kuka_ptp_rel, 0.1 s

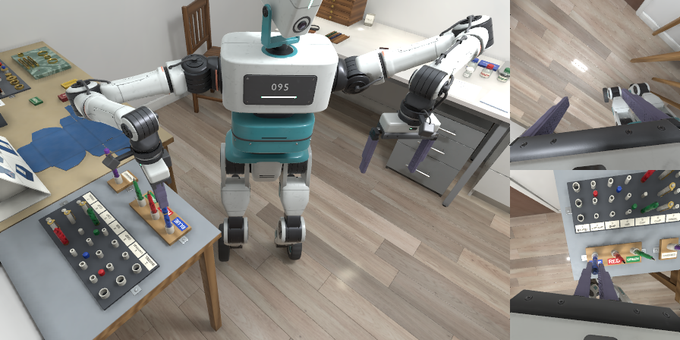R joints 75 72 -62 121 -87 104 -72, 371 -327 162, 0 0 -100, -87 -50 0, 15. L joints -17 120 34 126 121 -85 48, 327 295 242, 0 0 -100, 0 -100 0, 128. Torso joints 342. Base. Camera 919 -120 831, -70 6 -71, 4 100 4

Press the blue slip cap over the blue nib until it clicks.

R: PTP_REL {A1 -0.33, A2 -0.03, A3 -0.17, A4 0.08, A5 -0.33, A6 -0.36, A7 0.04}
R: GRIP(0.1)
